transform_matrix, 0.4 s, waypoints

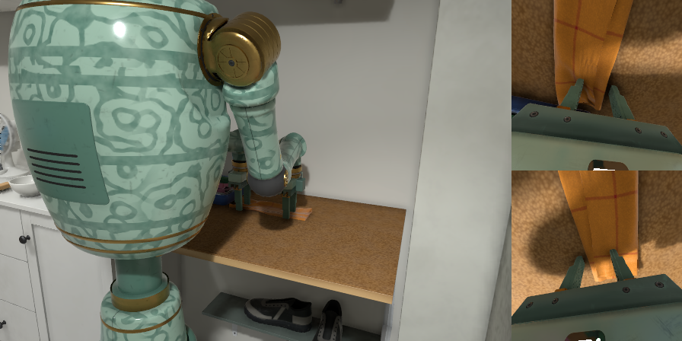R 493 -170 18, 5 1 -100, 100 1 5, 48. L 490 -6 18, 5 0 -100, -100 0 -5, 48. Base. Camera -566 -547 440, 88 41 -25, 43 -90 1
right matrix: -0.009 0.999 0.053 0.493 1.000 0.008 0.009 -0.170 0.009 0.053 -0.999 0.018; gripper: 0.048
left matrix: -0.002 -0.999 0.051 0.490 -1.000 0.002 -0.005 -0.006 0.005 -0.051 -0.999 0.018; gripper: 0.048
base: 0.000 0.000 0.000

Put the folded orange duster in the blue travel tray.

right matrix: -0.009 0.999 0.054 0.492 1.000 0.008 0.009 -0.171 0.009 0.054 -0.999 0.015
left matrix: -0.002 -0.999 0.052 0.491 -1.000 0.002 -0.006 -0.007 0.006 -0.052 -0.999 0.015
